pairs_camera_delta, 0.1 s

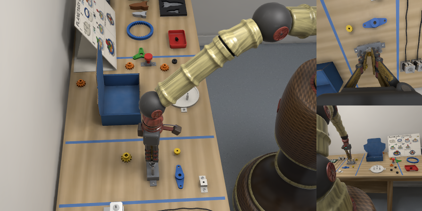R -21 175 1435, -1 64 77, -10 76 -64, 13. Camera 2105, 2 -64 -77

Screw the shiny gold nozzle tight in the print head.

position x=+1 y=+1 z=-1 rotation rx=-0.4 ry=+18.6 rz=+22.2 grip=-13
